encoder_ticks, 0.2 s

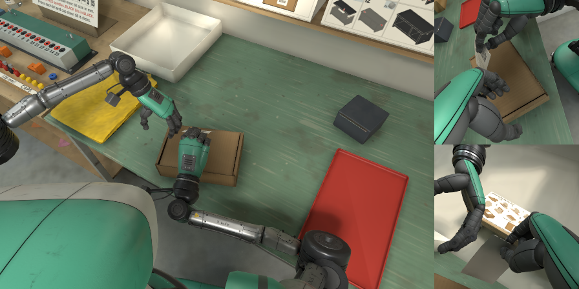R joints 50 29 -85 116 -57 -85 91, 502 3 187, 91 1 -41, 41 -1 91, 0, tips 15 47 121, 16 54 125, 7 45 63, -10 43 56, -22 42 51. L joints 95 38 -90 79 112 -78 -50, 516 124 158, -12 22 -97, 2 98 22, 60, tips 15 -9 124, 21 -84 126, 3 -85 126, -12 -85 121, -27 -87 109. Torso joints 261. Base. Camera 56 -187 838, 53 16 -83, 20 -98 -6
2614,2377,1082,3363,1401,1087,3084,0,15,47,121,16,54,125,7,45,63,-10,43,56,-22,42,51,3124,2478,1027,2948,3319,1158,1483,60,15,-9,124,21,-84,126,3,-85,126,-12,-85,121,-27,-87,109,261,0,0,2048

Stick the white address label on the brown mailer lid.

2615,2376,1082,3362,1401,1087,3085,0,20,72,107,26,14,95,6,45,63,-10,42,56,-22,42,50,3124,2477,1027,2945,3319,1158,1481,60,15,-10,124,21,-84,126,4,-85,126,-12,-85,121,-27,-86,109,261,0,0,2048
